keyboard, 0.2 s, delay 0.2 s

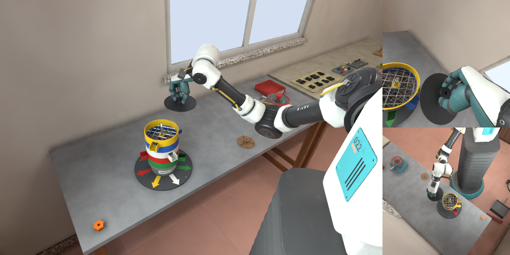R -28 506 802, -1 100 0, -76 -1 65, 24, tips 15 27 124, 21 65 125, 4 68 125, -13 61 122, -28 64 109. Base. Camera 790, 2 63 78, 100 -3 0

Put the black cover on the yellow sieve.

> f1 w1 x15 B 14 42 -0.1
